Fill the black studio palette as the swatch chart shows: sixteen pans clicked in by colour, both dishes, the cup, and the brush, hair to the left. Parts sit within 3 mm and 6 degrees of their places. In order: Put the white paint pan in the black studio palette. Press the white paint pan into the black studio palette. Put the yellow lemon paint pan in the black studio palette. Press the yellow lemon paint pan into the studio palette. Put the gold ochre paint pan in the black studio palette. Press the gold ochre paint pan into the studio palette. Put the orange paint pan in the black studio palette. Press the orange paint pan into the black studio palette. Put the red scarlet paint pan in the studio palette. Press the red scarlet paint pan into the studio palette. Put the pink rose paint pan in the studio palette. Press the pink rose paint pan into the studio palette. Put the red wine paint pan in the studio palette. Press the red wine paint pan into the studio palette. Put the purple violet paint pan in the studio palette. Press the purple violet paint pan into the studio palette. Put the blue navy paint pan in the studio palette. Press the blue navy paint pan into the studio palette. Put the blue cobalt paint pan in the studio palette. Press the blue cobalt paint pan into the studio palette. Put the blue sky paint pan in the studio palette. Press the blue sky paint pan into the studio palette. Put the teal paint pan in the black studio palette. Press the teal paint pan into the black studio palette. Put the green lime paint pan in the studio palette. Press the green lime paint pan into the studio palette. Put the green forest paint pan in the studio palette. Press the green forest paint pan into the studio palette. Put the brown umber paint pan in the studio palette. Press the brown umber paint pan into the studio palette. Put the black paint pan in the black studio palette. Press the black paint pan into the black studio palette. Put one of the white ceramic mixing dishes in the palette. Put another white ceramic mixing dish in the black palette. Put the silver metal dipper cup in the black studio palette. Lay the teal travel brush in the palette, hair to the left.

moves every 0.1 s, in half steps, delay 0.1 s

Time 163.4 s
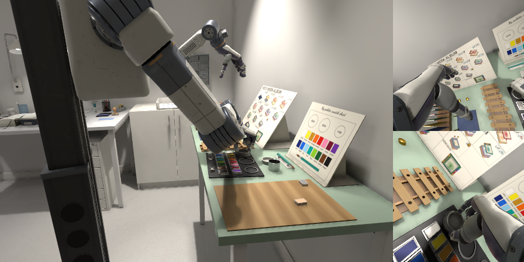C516 R548593486500600500588500547031t515515624i515578625m506545563r490542556l478542551e514541391 L541513526500600500406500466096t515512623i521394624m504394625r487393622l472396602e453503552

R500502500
hold
Rt500513498i501487498r500501500
R500500500t500504500i500496500
Rt500499500i500501500r500499500
R500498500t500497500i500503500r500499500
R500494500t500495500i500505500
R500486500t500492500i500508500m500499505r500499504l500498504
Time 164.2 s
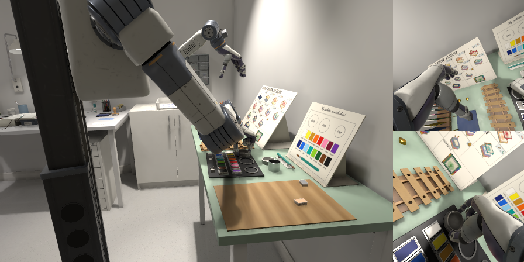C516 R548593486500600500588500547035t515513624i515580625m506545563r490542556l478542551e514541391 L541513526500600500406500466096t515512623i521394624m504394625r487393622l472396602e453503552

R500476500t500494500m500500506l500499503
R503468500t500497500i500503500m500500506r500499507l501498506
R508466494m500500506l501500503
R530468476m500499505r500499503l500500503
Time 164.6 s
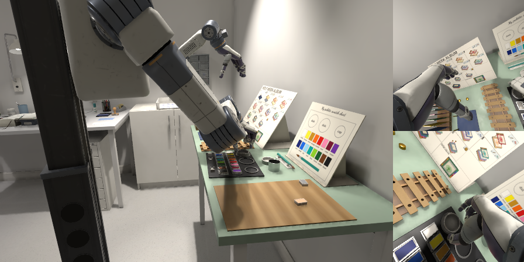C516 R549588486500600500588500547045t515506624i515587625m506545569r490540562l478540555e515541391 L541513526500600500406500466096t515512623i521394624m504394625r487393622l472396602e453503552

R554474457m500499504r500500502l500500502
R571486444r500500502e533484449
R577498438r500500502
R571516441r500500502l500500501
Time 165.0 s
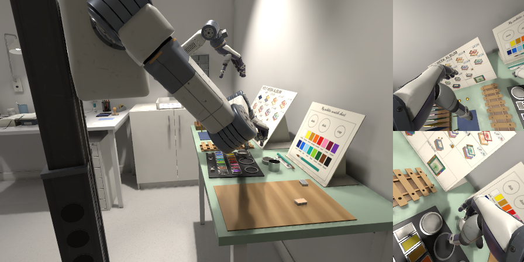C516 R560583476500600500588500547044t515507624i515587625m506544574r490540565l478540558e520538384 L541513526500600500406500466096t515512623i521394624m504394625r487393622l472396602e453503552

R560530452
R536536473
R514534488l501499501
R501522499
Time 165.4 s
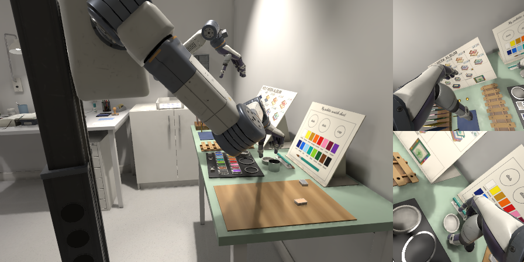C516 R571589468500600500588500547044t515507624i515587625m506544574r490540566l478540559e522537377 L542513526500600500406500466096t515512623i521394624m504394625r487393622l472396602e453503552

hold
hold
hold
R499516499501498499500
R499528499
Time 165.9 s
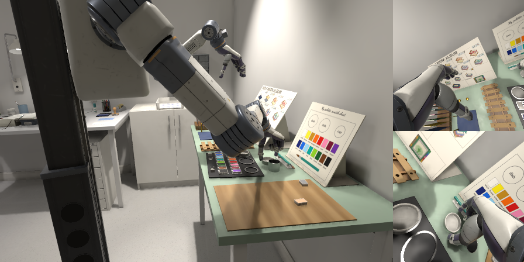C516 R571591468500600500588500547044t515507624i515587625m506544574r490540566l479539560e522538378 L541513526500600500406500466096t515512623i521394624m504394625r487393622l472396602e453503552

R499524499
R499508501501500501500
hold
R500498500
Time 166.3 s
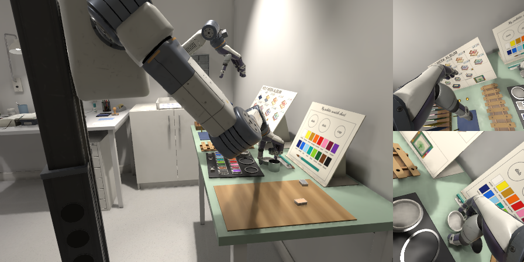C516 R571595468500600500588500548044t515507624i515587625m506544574r490540566l479539560e520539378 L541513526500600500406500466096t515512623i521394624m504394625r487393622l472396602e453503552

hold
hold
Rt500512500i500489500
hold
Rt500511500i500489500
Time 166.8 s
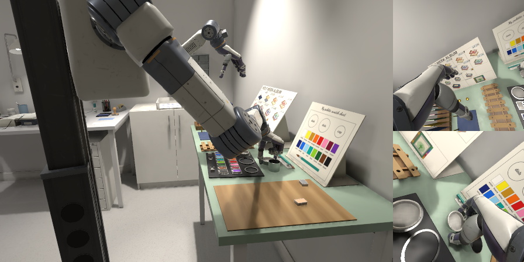C516 R571595468500600501588500548036t515512625i514582626m506544574r490540566l479539560e520539377 L541513526500600500406500466096t515512623i521394624m504394625r487393622l472396602e453503552

Rt500501500i501498500
Rt501506499i502492499m500500498r500500498l500500498
Rt501513498i502486498m500500497r500500497
R500492500t501514498i501486498m500500497l501500497
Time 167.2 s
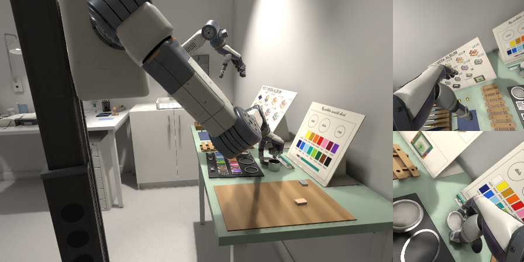C516 R571595468500600501588500548032t515514624i515578626m506544573r490540565l479539559e521539377 L541513526500600500406500466096t515512623i521394624m504394625r487393622l472396602e453503552

R500480500t501517497i501484497m500500497r500500497
R492460500i501483497m500500497r500500497l501501497
R476444499m500500497r500500497e511492485
R452448499t501517498m500500497r500500497l500500498
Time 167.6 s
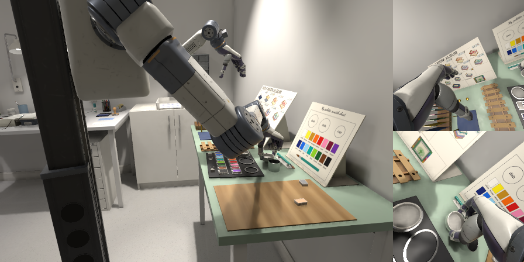C516 R569589468500600501588500548031t515515624i515578625m506544569r490540562l479540555e521539377 L542513526500600500406500466096t515512623i521394624m504394625r487393622l472396602e453503552

R425468499m500500497r500500497l500500498
R412496500
R417516502m500500497r500501498l500501498
R441530502
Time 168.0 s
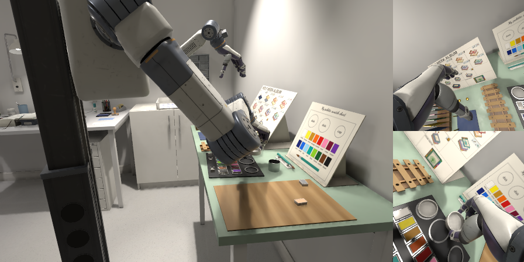C516 R554584468500600501588499548031t515515624i514578625m506544566r490540559l479540553e519541373 L541513526500600500406500466096t515512623i521394624m504394625r487393622l472396602e453503552

R469536501
R493528499m500501498r500501499l500501499
R500514500
hold
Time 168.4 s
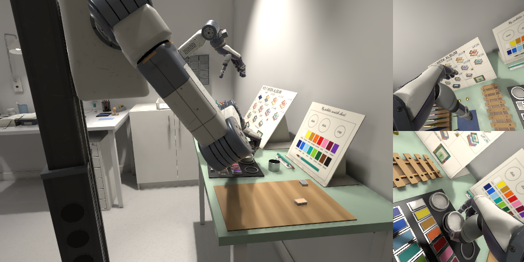C516 R548590468500600501588500548031t515515624i514578625m506544563r490541557l478541552e514544373 L542513526500600500406500466096t515512623i521394624m504394625r487393622l472396602e453503552

Rr499501499
hold
R500502500e506496500
R501506501r500501499
R503510503
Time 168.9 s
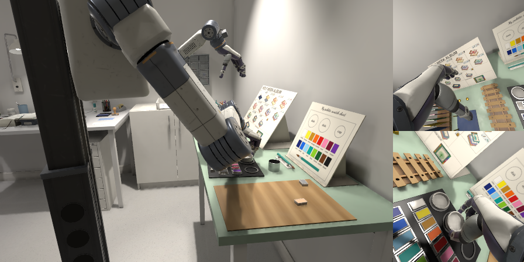C516 R548591468500600501588500548031t515515624i514578625m506545562r490542557l478542551e514544373 L541513526500600500406500466096t515512623i521394624m504394625r487393622l472396602e453503552

R501514501
R500514500
hold
hold
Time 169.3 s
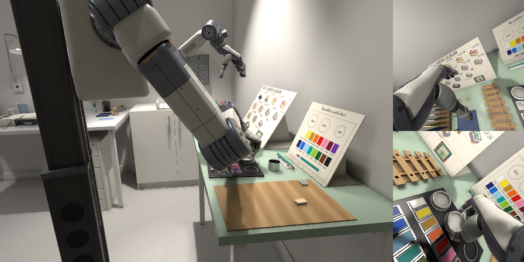C516 R548593468500600501588500548031t515515624i514578625m506545562r490543556l478542551e514544373 L541513526500600500406500466096t515512623i521394624m504394625r487393622l472396602e453503552

R500502500
hold
Rt500509499i501492499
R500500500t501500500i500500501
R500498500t500498500i500502500
Rt500496500i500504500
R500492500t500494500i500506499m500499503r500499502l500499501
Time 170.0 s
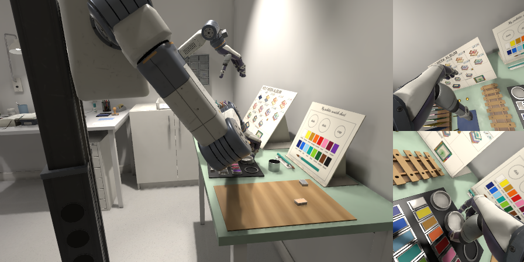C516 R548593468500600501588500548034t515513624i514580626m506545562r490543556l478542551e514544373 L541513526500600500406500466096t515512623i521394624m504394625r487393622l472396602e453503552

R500480500m500498507r500497503l500499504
R501470499t500497500i500503500m500498508r500498506l500499503
R503468500i501500500m500499507r500499504l501499506
R515470490t500501500m500501505r500500503
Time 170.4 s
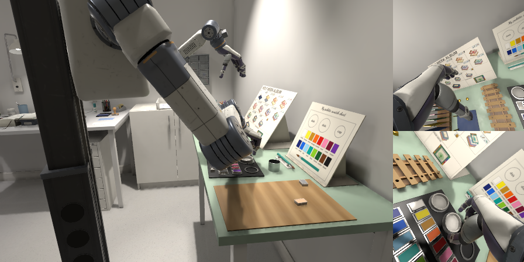C516 R548589468500600501588500548041t515508624i514586625m506543570r490540560l478540554e515544373 L541513526500600500406500466096t515512623i521394624m504394625r487393622l472396602e453503552

R536470473t500501500r500500502
R556478457m500501502r500500502l500500502
R570488448r500500502e528476458
R573496445m500500501r500500502e527474459
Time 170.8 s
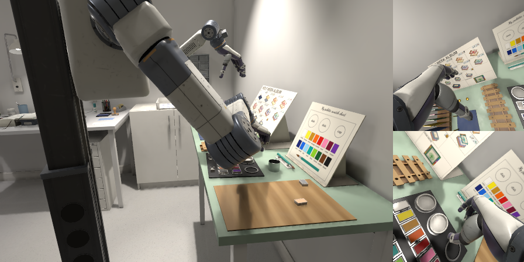C516 R557584462500600501588500548040t515509624i515585625m506544573r490540563l479540559e518541369 L541513526500600500406500466096t515512623i521394624m504394625r487393622l472396602e453503552

R570502448499502499500r500500502l500499501e521478462
R555510458
R534516475
R514516488
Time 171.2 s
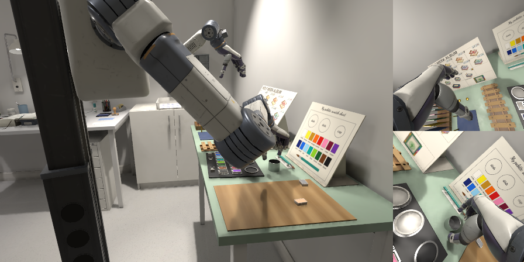C516 R570584452500600500588500547040t515509624i515585625m506544574r490540566l478539560e523537361 L541513526500600500406500466096t515512623i521394624m504394625r487393622l472396602e453503552

R504510496
hold
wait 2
R500506500499500501500
R500514500
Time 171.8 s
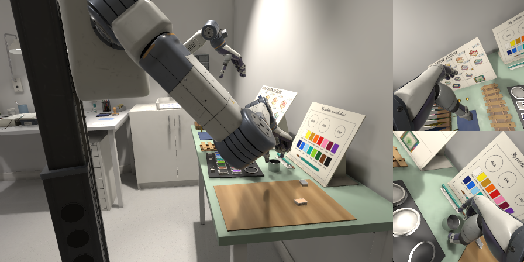C516 R571586451501600500588500547040t515509624i515585625m506544574r490540566l478539560e522537360 L541513526500600500406500466096t515512623i521394624m504394625r487393622l472396602e453503552

R500524500
R497528500
R497520500
R500508500
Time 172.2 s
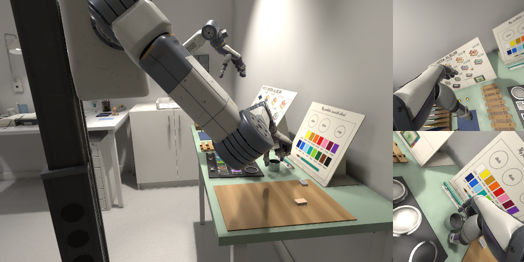C516 R571590451500600499588500547040t515509624i515585625m506544574r490540566l478539560e521538361 L541513526500600500406500466096t515512623i521394624m504394625r487393622l472396602e453503552

hold
hold
Rt500505500i500493500
Rt500511500i500487500
Rt500511500i500487500
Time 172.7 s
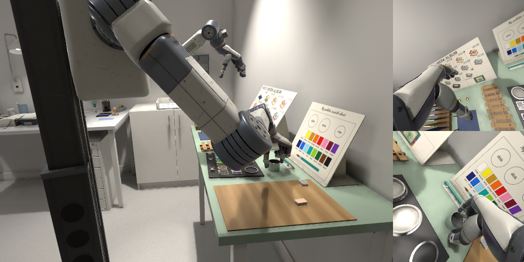C516 R571592451500600499588500547039t515509624i515583625m506544574r490540566l478539560e521538361 L541513526500600500406500466096t515512623i521394624m504394625r487393622l472396602e453503552

Rt500510500i500489500
Rt500509500i500496500
Rt500500499
Rt501506498i501492498m500500498r500501498l501501498
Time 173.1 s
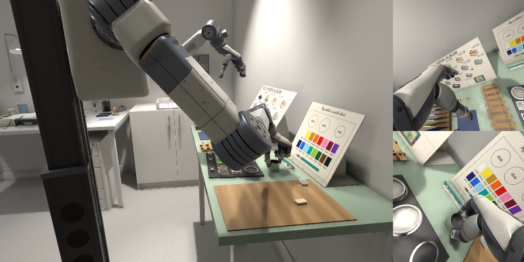C516 R571591451500600499588500547024t515519625i515572626m506544574r490540566l478539560e521538361 L541513526500600500406500466096t515512623i521394624m504394625r487393622l472396602e453503552

Rt502511497i502485496m500500497r500500497
R500498500t502514498m500500497l501501497
R497482500t501516498i501485497m500500497r500500497
R491466497t501516497m500500497r500500497l501500498
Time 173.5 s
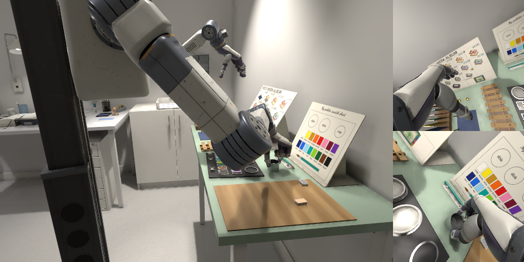C516 R571591451500600499588500547023t515519624i516570625m506544572r490540563l479540558e521538361 L542513526500600500406500466096t515512623i521394624m504394625r487393622l472396602e453503552

R463460493m500500497l500500498
R430464487m500500497r500500497l500500498
R409480484e477512465
R409498484i503484496m500500497r500501497l500501498
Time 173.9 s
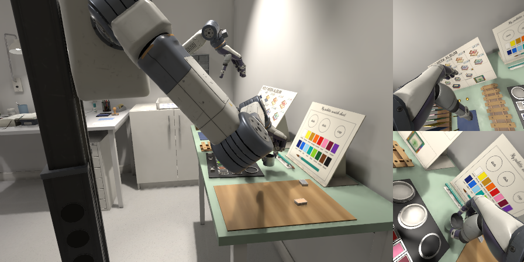C516 R563584450500600500588500547022t515520624i514571625m506544568r490540560l479540555e520539357 L542513526500600500406500466096t515512623i521394624m504394625r487393622l472396602e453503552

R433516487
R462524494t500514497m500500497r500501498l500501498
R486518498
R496506499
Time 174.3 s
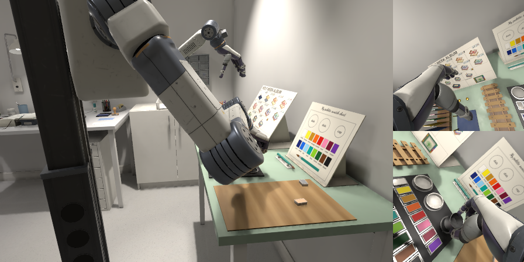C516 R549586447500600500588500547022t515520624i515571625m506544565r490541558l478541553e515542353 L541513526500600500406500466096t515512623i521394624m504394625r487393622l472396602e453503552

Rt501515497m500501499r499501499l500501498
hold
R500500500
R503504500
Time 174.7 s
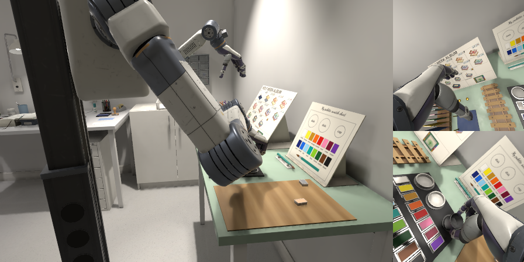C516 R548587447500600499588500547023t515519624i516570625m506545563r490542556l478542551e514542353 L541513526500600500406500466096t515512623i521394624m504394625r487393622l472396602e453503552

R504510501
R503514503
R501516501
R500512500
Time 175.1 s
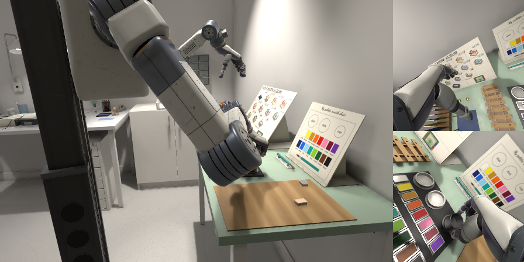C516 R549588447500600499588500547023t515519624i516570625m506545563r490542556l478542551e514542353 L542513526500600500406500466096t515512623i521394624m504394625r487393622l472396602e453503552

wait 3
Rt501508499i501492499
R500500500t500501500i500500501
R500498500t500498500i500502500
R500494500t500496500i500504500
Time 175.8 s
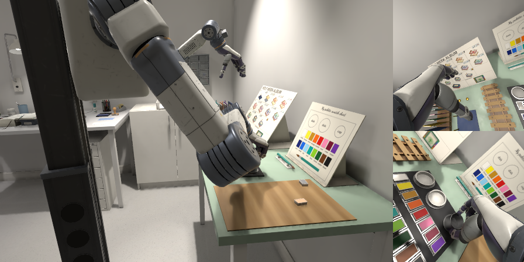C516 R549590447500600500588500547024t515519624i516571626m506545563r490542556l478542551e514543353 L541513526500600500406500466096t515512623i521394624m504394625r487393622l472396602e453503552

R500480500t500495500i500506499m500499503r500499502l500499501
R501468501i500506500m500500506r501497503l501497503
R509466505t501499500m500500506r500499506l500499504
R520472511500502500500m500500506l501499503
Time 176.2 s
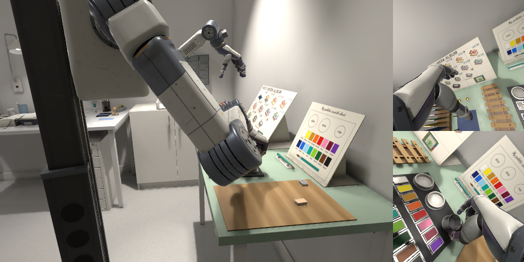C516 R549586447500600500588500547031t514514624i515577625m506544566r490541558l478541552e514542353 L541513526500600500406500466096t515512623i521394624m504394625r487393622l472396602e453503552

R548480525501510499500m500499505r500500504l501499506
R571488538501520499500m500499504r500500502e525490558
R588494549501526499500m500500503r500500502e528488575
R593498553501528499500r500500502e524484585
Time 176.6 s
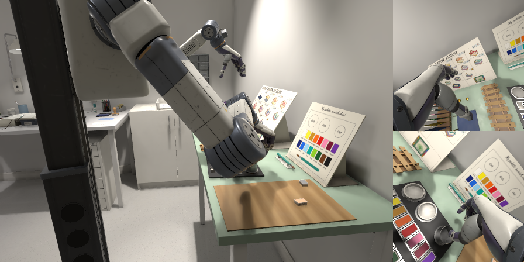C516 R558581452500600500591500541031t515515624i515579625m506543573r490540563l479539558e518541360 L541513526500600500406500466096t515512623i521394624m504394625r487393622l472396602e453503552

R594502554501528499500r500500502e522482591
R592506550501528496500r500500502e519476594
R584522545501528496500e512476590
R568536538501524496500
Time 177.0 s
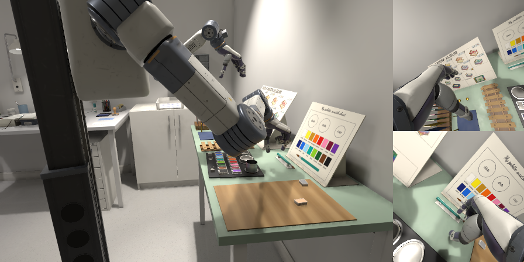C516 R578582463501600501598499522032t515515624i515579625m506544574r490540565l479539559e523537379 L541513526500600500406500466096t515512623i521394624m504394625r487393622l472396602e453503552

R541544524500518497500
R516540509500510497500
R501524499
hold
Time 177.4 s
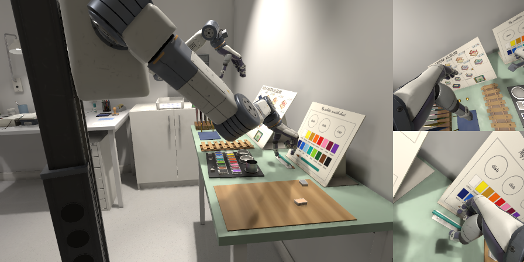C516 R587590469502600500600498509032t515515624i515579625m506544574r490540566l479539559e523533392 L542513526500600500406500466096t515512623i521394624m504394625r487393622l472396602e453503552

R500502500
hold
hold
R500502500t500506500i500494500
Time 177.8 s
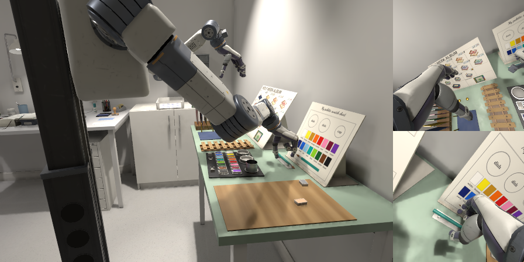C516 R587591468503600501600497508032t515515624i515579625m506544574r490540566l479539559e522534392 L541513526500600500406500466096t515512623i521394624m504394625r487393622l472396602e453503552

R501506499499502499500t500512500i500488500
R500512497t500512500i500488500
R500514500t500501500i500498500
R500516500t500505499i500493499m500500499r500500499l500501499
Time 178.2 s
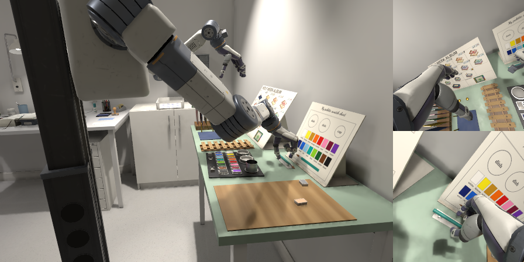C516 R587592468504600500600497508017t515524624i516569626m506544574r490540566l479539559e522534393 L541513526500600500406500466096t515512623i521394624m504394625r487393622l472396602e453503552

R500514500t499500500i500499500m500499500r500501500l500501500
R500508500t500506499i500493498m500500499r500500499
Rt500502500i499500500m500500501r500500501l500500501
R500500500t500503499i500496499m500501500r500499500
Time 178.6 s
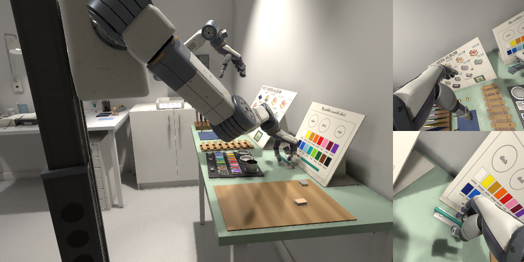C516 R587595468504600500600497508013t515526624i516565625m506543574r490541566l479540559e521534393 L541513526500600500406500466096t515512623i521394624m504394625r487393622l472396602e453503552

Rt500500501i500502501m500500501
Rt500503500i500497500m500500499r500500499l500500499
Rt500502501i500498501m500500501r500501500l501500500
Rt500504500i500496500
Rt500504500i501496500m500500501r500500501
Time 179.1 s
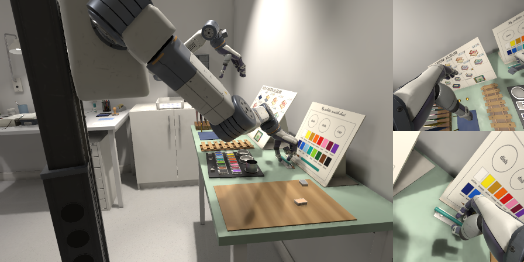C516 R587595468504600500600496508008t515530624i515563625m507544574r490540565l479539559e521534393 L541513526500600500406500466096t515512623i521394624m504394625r487393622l472396602e453503552

Rt500504500i501495500
Rt500504500
Rt500504500i500496500
Rt500504500i500496500
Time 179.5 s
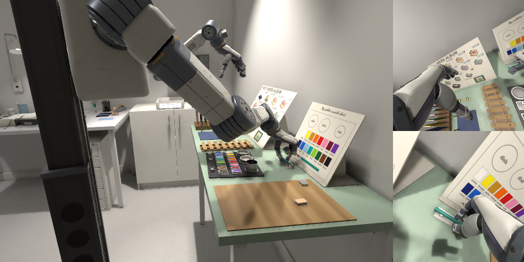C516 R587595468504600500600496508001t515534624i516558626m507544575r490540566l479539560e521534393 L541513526500600500406500466096t515512623i521394624m504394625r487393622l472396602e453503552

Rt500504498i500495498m500500499r500500499
Rt501509497i502490496m500500497r500500497l500500498
R500498500t501513495i502486494
R500482500i502487495m500500497r500500497l500500497
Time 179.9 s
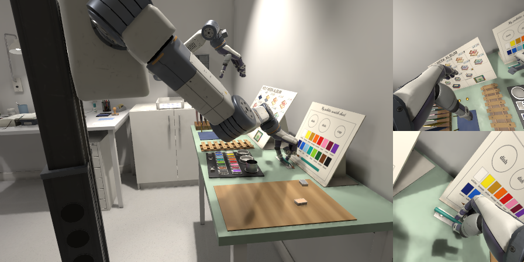C516 R587595468504600500600496508000t515535624i516556625m507544574r490540565l479539559e521534393 L541513526500600500406500466096t515512623i521394624m504394625r487393622l472396602e453503552

R499466499500496500500t501514495m500500497r500500497
R493452499500480500500m500500497r500500497l501500498
R484450499501464501500m500500497r500500497l501501498
R470456497501450501500e520498434
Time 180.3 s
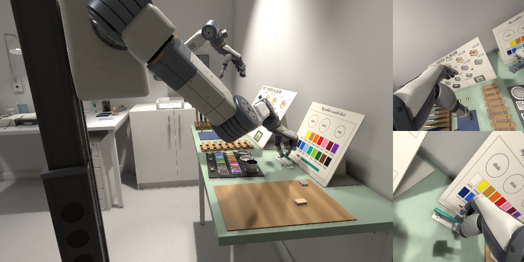C516 R587589468504600500599496513000t515536624i516556625m507544570r490540562l479539556e523534390 L541513526500600500406500466096t515512623i521394624m504394625r487393622l472396602e453503552

R459468497500442500500m500500497r500500497l500500498e519496430
R450480498500440500500
R445488498500438503500m500500497r500501497l500500498
R443494496500438503500
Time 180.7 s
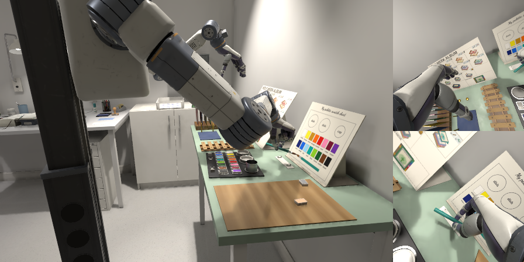C516 R579582468504600501587496550000t515536624i516556625m507544567r490540559l479540554e526534376 L541513526500600500406500466096t515512623i521394624m504394625r487393622l472396602e453503552

R445498498499440501500m500500497l500501498
R445500498499440501500
R445502498500438503500m500501498r499501499l500501499
R446502496500440503500
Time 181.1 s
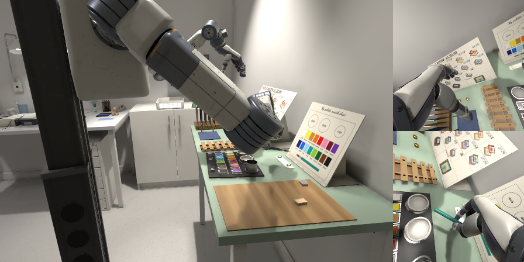C516 R567581467502600501557498582000t515536624i516556625m507544564r491541557l479541552e528532367 L541513526500600500406500466096t515512623i521394624m504394625r487393622l472396602e453503552

R445500498501440501500
R443500499501438501500t502513496r500502499
R445500498499438501500
R445500498499438501500
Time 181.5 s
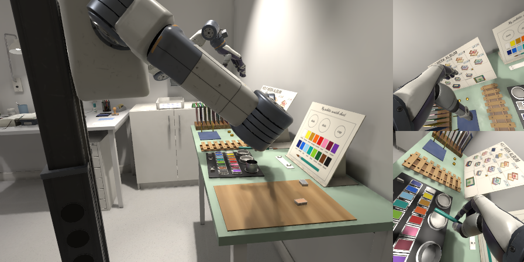C516 R555581466501600502516498599000t515536624i516556625m507545563r490542556l478541551e531528362 L541513526500600500406500466096t515512623i521394624m504394625r487393622l472396602e453503552

R445500498499440501500
R445502498499440501500
R445500498499440501500
R445500498499438501500e508490527
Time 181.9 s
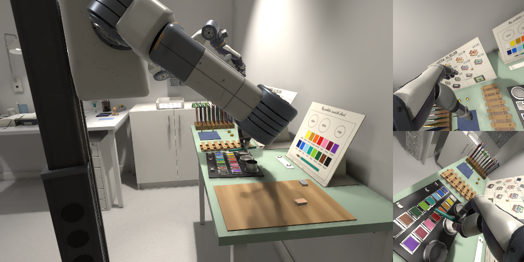C516 R544581466500600501472499596000t515536624i516556625m507545563r490543556l478541551e533525364 L541513526500600500406500466096t515512623i521394624m504394625r487393622l472396602e453503552

R445500498499438501500e507492531
R443500499500440500500e504496534
R445502498500440500500e501496537
R445502498500440500500
